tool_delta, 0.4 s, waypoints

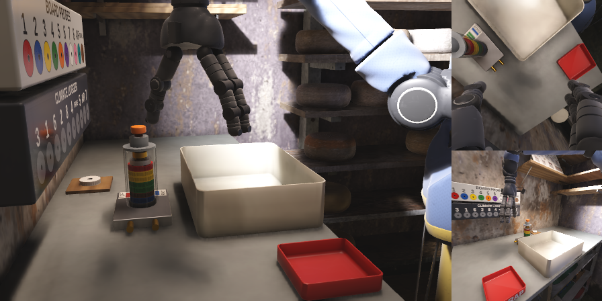R -56 114 691, 0 100 0, 85 0 -53, 152, tips 0 -92 177, 15 90 178, -15 90 178. Base. Camera 1222, 0 24 97, 100 1 0

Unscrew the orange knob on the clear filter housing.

R517477502500500539482t500513500i500486500m500486500 B500500500
